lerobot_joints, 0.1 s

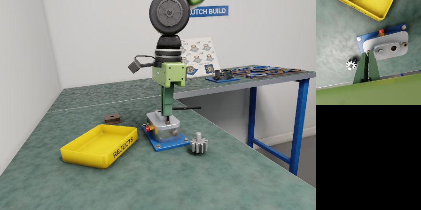R joints -4 41 94 1 40 -19, 924 64 75, 9 2 -100, 37 -93 2, 5. Torso joints 595. Base. Camera 886 571 260, 11 -95 -29, -99 -9 -8
{"j1.pos": -4.0, "j2.pos": 40.8, "j3.pos": 94.2, "j4.pos": 1.1, "j5.pos": 39.6, "j6.pos": -18.8, "grip.pos": 5, "t1.pos": 595.2, "forward.pos": 0.0, "left.pos": 0.0, "turn_left.pos": 0.0}

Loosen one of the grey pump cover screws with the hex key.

{"j1.pos": -4.7, "j2.pos": 42.7, "j3.pos": 90.0, "j4.pos": -1.9, "j5.pos": 48.2, "j6.pos": -17.6, "grip.pos": 0, "t1.pos": 595.1, "forward.pos": 0.0, "left.pos": 0.1, "turn_left.pos": 0.0}
